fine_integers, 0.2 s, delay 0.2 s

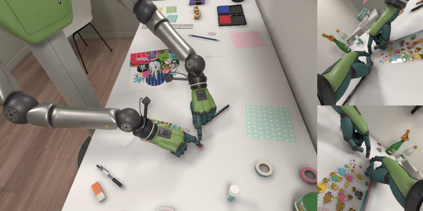R 656 -37 -8, 24 10 -96, 89 36 26, 0, tips 33 78 94, 29 111 121, 5 40 64, -10 38 59, -22 37 55. L 666 78 2, 17 -20 -97, -64 72 -26, 0, tips 33 -78 94, 29 -110 122, 6 -40 64, -10 -38 59, -22 -38 55. Camera 858 -326 621, -46 49 -74, 81 57 -12
65644,-3651,-788,16650,24681,3348,0,3311,7805,9421,2908,11087,12056,517,4031,6401,-986,3784,5887,-2176,3737,5478,66637,7759,189,-10748,28363,-3785,0,3319,-7772,9440,2927,-10951,12171,553,-4005,6376,-955,-3795,5861,-2228,-3796,5496

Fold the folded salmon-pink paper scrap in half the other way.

65634,-3650,-188,16678,24708,3253,0,3298,7758,9470,2876,10900,12263,516,4032,6392,-964,3715,5958,-2154,3739,5466,67278,6949,-360,-10746,28367,-3789,0,3316,-7784,9513,2927,-10937,12176,544,-3926,6419,-953,-3714,5898,-2216,-3801,5489
